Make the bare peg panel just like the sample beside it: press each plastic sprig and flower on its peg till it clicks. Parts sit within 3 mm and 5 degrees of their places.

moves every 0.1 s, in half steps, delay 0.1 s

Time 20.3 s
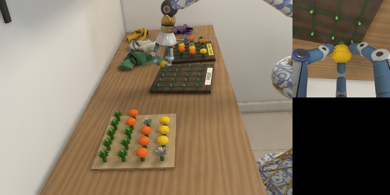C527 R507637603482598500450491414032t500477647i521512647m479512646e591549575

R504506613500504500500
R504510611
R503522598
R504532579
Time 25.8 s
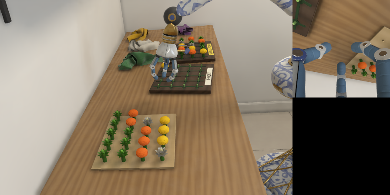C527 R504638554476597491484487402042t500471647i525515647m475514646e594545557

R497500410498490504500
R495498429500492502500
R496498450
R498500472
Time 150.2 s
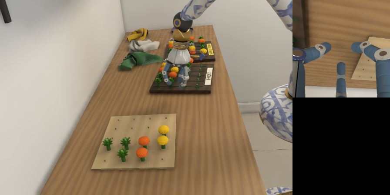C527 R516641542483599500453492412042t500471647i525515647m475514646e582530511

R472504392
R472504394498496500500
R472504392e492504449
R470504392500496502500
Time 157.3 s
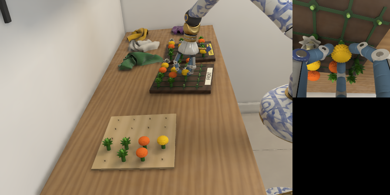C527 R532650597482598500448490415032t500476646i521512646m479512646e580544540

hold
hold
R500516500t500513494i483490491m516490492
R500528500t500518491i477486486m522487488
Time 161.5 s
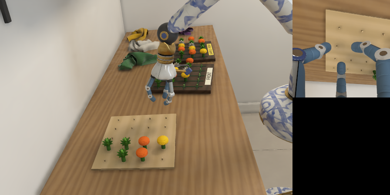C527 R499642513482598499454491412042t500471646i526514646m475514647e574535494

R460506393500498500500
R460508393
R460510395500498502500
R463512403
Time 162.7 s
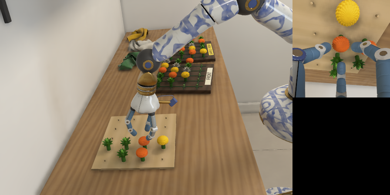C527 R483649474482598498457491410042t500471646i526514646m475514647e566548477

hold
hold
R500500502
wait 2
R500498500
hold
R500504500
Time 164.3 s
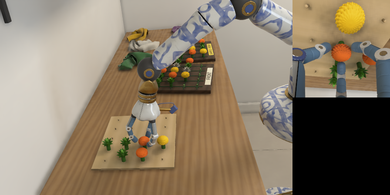C527 R483656475482598498457491410042t500471646i526514646m475514647e564551477

Rt500502500i498499500m503498500
Rt500505500i496498500m505497500
Ri496498500
Rt500505500i496498500m505497500
Rt500501500i499500500m501499500
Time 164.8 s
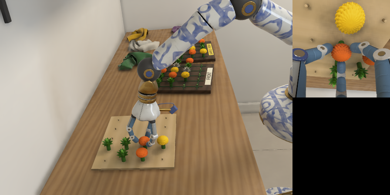C527 R483656475482598498457491410035t500475647i523513647m479512647e564551477

Rt500503498i495498498m505497497
Rt500506497i491495496m509494495
Rt500509496i489493495m512493494
R500498500t500508497m511494495
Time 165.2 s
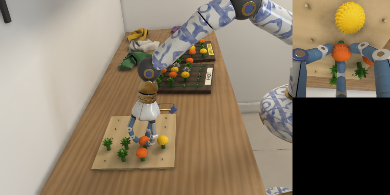C527 R483656475482598498457491410032t500476646i521512646m480511646e564551477

R500490500
R500478500
R502464502
R503454508e516478499
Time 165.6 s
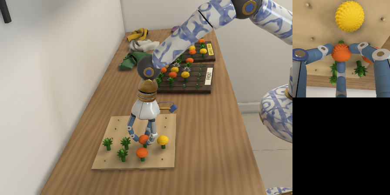C527 R483652475482598498457491410032t500476646i521512646m480511646e565549478

R514446533t500505499i494496498m507496498
R526444560
R536456587500502498500t500506498i493496497m508496497
R541472599500504498500t500507497i491495496m509495496
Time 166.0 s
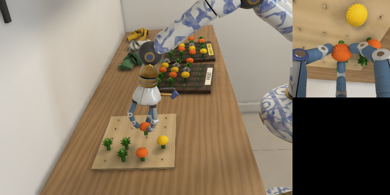C527 R488641486482598498456490411033t500475646i522512646m480511647e571540483

R542484605t500506498i493496497m508496497
R544488608500504500500t500506498i492495497m509495496
R542490607t500505499i494496498m507496497
R542492607500504498500t500505498e519482541
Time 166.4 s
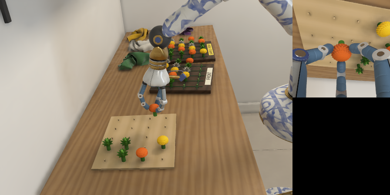C527 R497638508481598498454490412032t500476646i522512646m480512647e576533494

R544494610i493496497e517486539
R544494608500504500500
R544496608502504500500
R542498607502504500500
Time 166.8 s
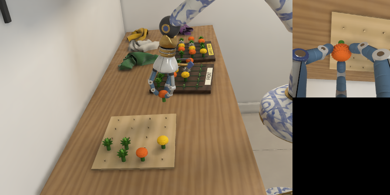C527 R505637528481598499452490413032t500475646i522512646m480511647e580531503

R542500607
R544500608500504498500
R544500608
R544502608500504500500
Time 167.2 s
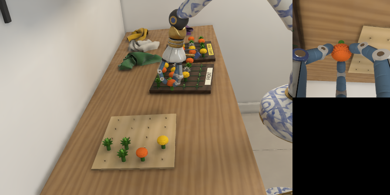C527 R515637551482598499450490414032t500475646i522512646m480511647e582530514

R544506608
R542510605502502500500e496516548
R537520593502502500500e493522546
R531532576e491524545
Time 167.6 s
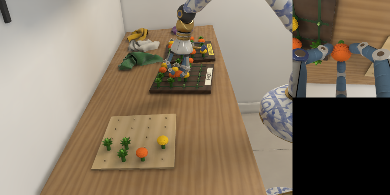C527 R524639573482598500449490415032t500475646i522512646m480511647e582534524

R520536550e491522535
R510530523e491516519
R504518506
hold
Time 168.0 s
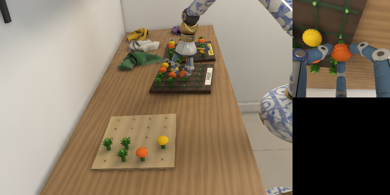C527 R528645582482598500448490415032t500475646i522512646m480511647e581537530

hold
hold
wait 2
R498508498
R496516498
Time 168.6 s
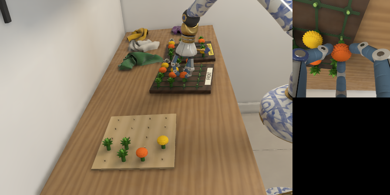C527 R528646582482598500448491415032t500475646i522512646m480511647e580537530

R498518500i494495498
R500514500
R500512500
R500514500
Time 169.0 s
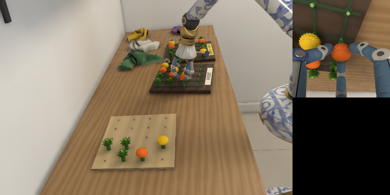C527 R527649582482598500448491415033t500475646i522512646m480512646e579539531

hold
hold
hold
hold
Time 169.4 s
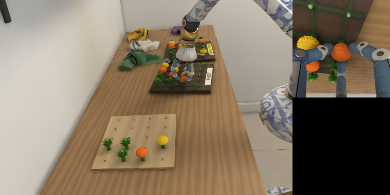C527 R527651582482598500448491415033t500475646i522512646m480512646e579539531

R500514500t500507497i491495496m509495496
R500528500t500512496i486492493m514492493
R500524500t500513495i484491492m516491492
R500520498t500514494i482490491m519489490
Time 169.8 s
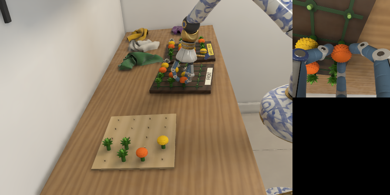C527 R528653582481598501448491415031t500476645i521512645m480512646e578540532

R498506498t500516493i479489490m521487488
R498492498t500518493i477487489m523486487
R498490498t500518492
Ri477488488m523487487
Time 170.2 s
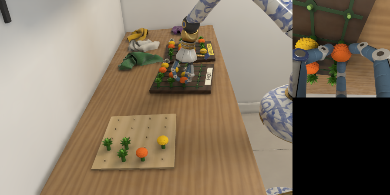C527 R527652582482598500448491415031t500476646i521511646m481511646e579540532

R500494500t500519491
hold
Rt500515494i482491491m517491491
Rt500505499i494497498m506497498
Rt500499500i501500500m499500500
Rt500499500i501501500m499501500
Rt500499499i501501499m498501499
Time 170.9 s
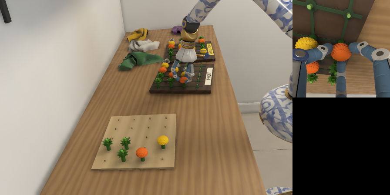C527 R527652582482598500448491415034t500474647i523511647m480511646e579540532

Rt500499499i501501499
Rt500498499m498501500
Ri501501500
R500498500t500499500m497502500
R500484498i501502501m497502501
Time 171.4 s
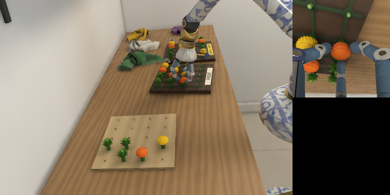C527 R527651582482598500448491415039t500471646i525513646m477513646e579540531

R497470492t500500501m497502501
R484464469
R468466446
R457474425
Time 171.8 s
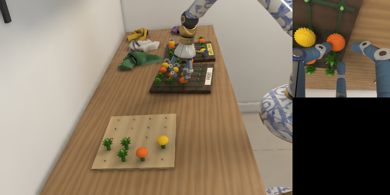C527 R523644574482598501448491415042t500471647i525514647m475514646e580536526

R452482412498498500500
R449490406t500499500e486494447
R447494406500498500500
R447496404500496500500
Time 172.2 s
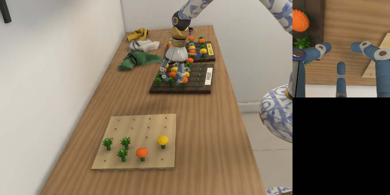C527 R513642557482598500449490414042t500471647i525514647m475514646e578534515

R447494406500496500500
R447496406500496500500
R447498404
R449500406500496500500
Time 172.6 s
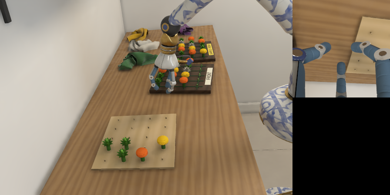C527 R500641534482598500451491413042t500470647i525514647m475514646e574536506

R449500406
R447500406498496500500
R447502406e475524454
R449504406500496500500e475528452
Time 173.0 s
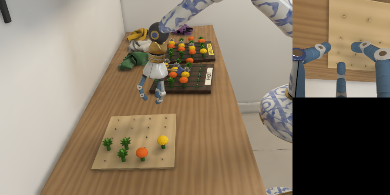C527 R490642517483598499453491412042t500470647i525514647m475514646e569540497

R449506406e475532454
R449506406500496502500e475536458
R447506406e475538460
R447508406e473546460
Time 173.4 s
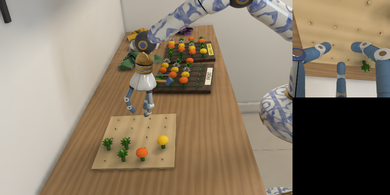C527 R479643497483598499455491411042t500470647i525514647m475514646e564548487

R449510408500498500500e471552462
R456514417e472552468
R463516431e476550474
R473520454
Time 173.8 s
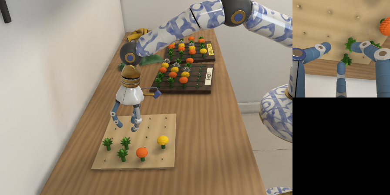C527 R470646480483599499456492411042t500470647i525514647m475514646e558559480

R484520475
R493512489
hold
hold
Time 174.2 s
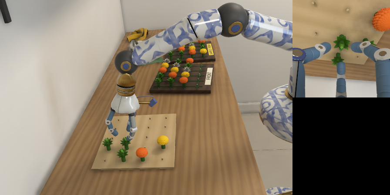C527 R467649476483598499456491410042t500470647i525514647m475514646e556563479

hold
R502510500
R502520500
R500528500
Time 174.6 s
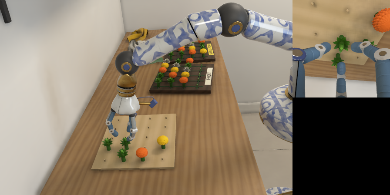C527 R467651476483598499456491410042t500470647i525514647m475514646e556563479

R498530500
R500524500
R500516500
R500508500
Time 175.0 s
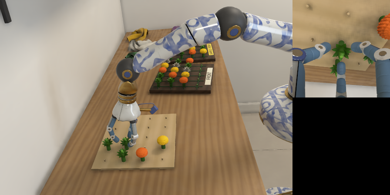C527 R467656476483598499456491410042t500470647i525514647m475514646e555566479

hold
hold
Rt500503500i497499500m502499500
Rt500505500i495498500m504498500
Rt500505500i495497500
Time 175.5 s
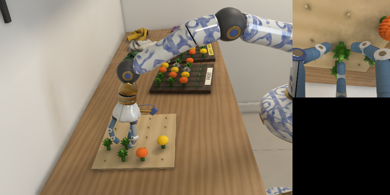C527 R467656476483598499456491411038t500473647i523514647m476514647e555566479

Rt500505500i495497500m504498500
Rt500505500i498499500m504498500
Rt500504498i494496497m506497498
Rt500511495i485491492m515491493
Rt500518491i476486486m523486486
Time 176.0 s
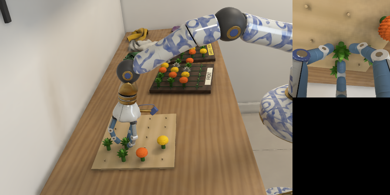C527 R467656476483598499456491411032t500476646i520512647m479512647e555566479

R500498500t500519491i476486486m524486486
R502488500
R502478500t500516493i480488489m520489490
R502466500t500512495i484490492m516491492
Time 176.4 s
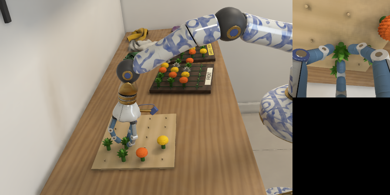C527 R467654476483598499456491411030t500477646i519511646m480511646e555565479

R504458506
R514448527
R528446554
R540456577t500514494i482490491m517491491
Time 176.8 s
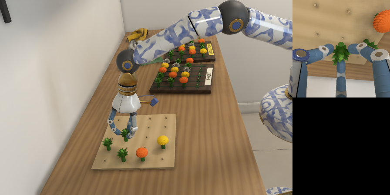C527 R469645480482598499456491411030t500477646i520511646m480511646e559556482

R549474592t500515494i481489490m518490491
R553486596500502498500t500517492i479488488m521489489e531448536
R555492598t500518491i477487486m523488487e527456536
R555494600500502498500e527462540
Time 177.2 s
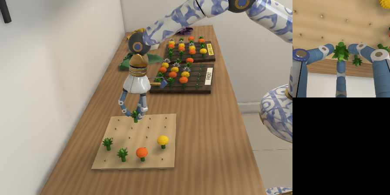C527 R480640499482598499456491411030t500477646i520511646m480511646e566544490

R555494600m523487487e525468542
R555492600500502498500
R553492598
R553494598500502498500
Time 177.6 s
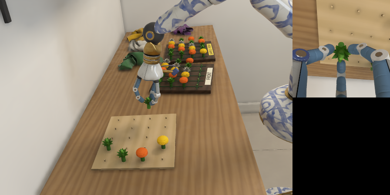C527 R492639520482598498455491411030t500477646i519512646m480512646e572538499

R555496598
R555496598500502498500
R553494600500504498500
R553496600
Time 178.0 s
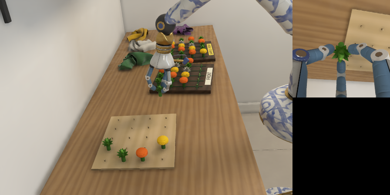C527 R503638541483599498453491412030t500477646i519512646m480512646e576534509

R553496598500502498500
R555498598502502498500e509500537
R555500598502502498500
R555500598500502498500
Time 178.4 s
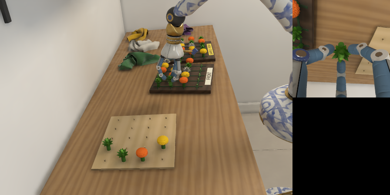C527 R515637562484599499452491413030t500477646i519512646m480512646e579534518

R555498600500504498500
R553498600
R553500598
R555502598500502498500
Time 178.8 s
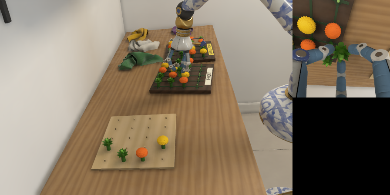C527 R526637582485599499450492414030t500477646i519512646m480512646e582536529

R555502598
R555502598
R555500598502502500500t500512495i484489492m517491492e508528553
R555502600i484490492e508532555
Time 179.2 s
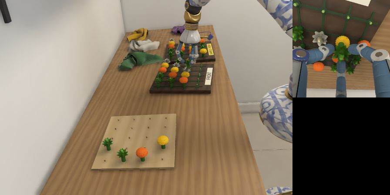C527 R538638603486599499449492414030t500477646i519512646m480512646e584541541

R553504598502502500500m517492492e512538559
R555506598t500513494i482489490m518491491e515544563
R553508596502502500500t500515493i480488489m520489489
R548520586t500517492i478487487m522488488
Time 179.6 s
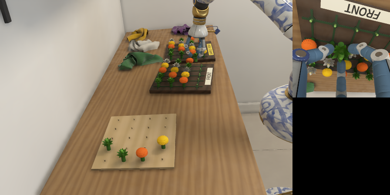C527 R550639624486599499448492415030t500477646i520511646m480512646e587551554

R539530569t500518492i477487486m523487487
R523534544
R509530521
R502518506
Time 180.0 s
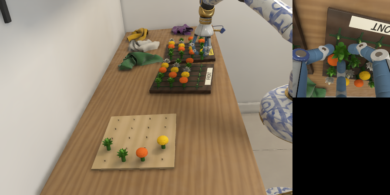C527 R557645637486599500448492415030t500477646i519511646m480511646e589560563

hold
hold
R500500498
hold
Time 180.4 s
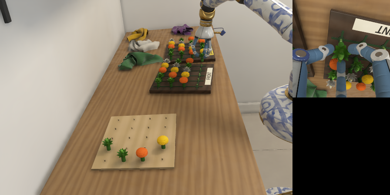C527 R557646637486599500448493415030t500477646i519511646m480511646e589560563

hold
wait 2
R496508502
R492516501
R494518500
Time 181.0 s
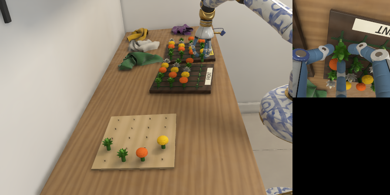C527 R556647637486599500448493415030t500477646i519511646m480511646e589561563

R498514500
R500514500
R500518500
R500526500
